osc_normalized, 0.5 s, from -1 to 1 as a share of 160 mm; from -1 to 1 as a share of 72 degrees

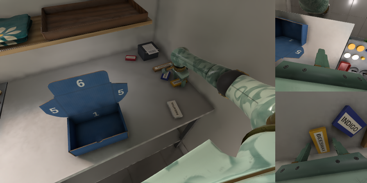R 515 -527 20, -2 -25 -97, 100 -7 0, 71. L 452 283 255, 4 -15 -99, 13 98 -15, 0. Base. Camera 136 -36 621, 55 -29 -78, -47 -88 0

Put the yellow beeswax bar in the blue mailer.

[0.002, -0.003, -0.008, -0.003, -0.006, 0.000, -0.21, 0.000, 0.000, 0.000, 0.000, 0.000, 0.000, 0.99, 0.000, 0.000, 0.000]
